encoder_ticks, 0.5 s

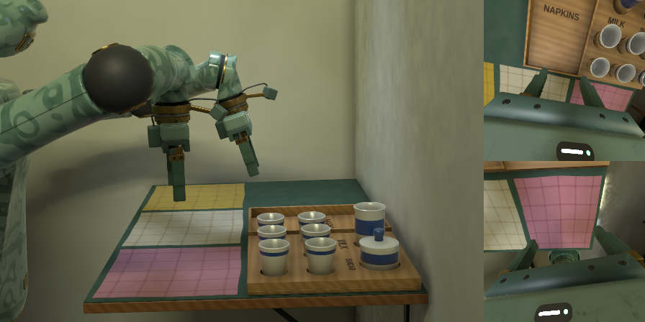R joints 132 32 -101 112 -100 103 -134, 457 -106 168, 0 0 -100, 0 -100 0, 110. L joints 107 18 -76 81 114 -115 88, 631 63 156, 28 -5 -96, -20 -98 -1, 62. Torso joints 193. Base. Camera 370 -1319 467, 17 96 -21, 98 -18 -4
3547,2408,902,3326,910,3217,519,110,3265,2248,1180,2966,3348,736,3045,62,193,0,0,2048

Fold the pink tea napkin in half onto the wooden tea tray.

3546,2408,901,3324,910,3216,516,110,3264,2246,1180,2960,3347,736,3043,62,193,-37,-23,2131
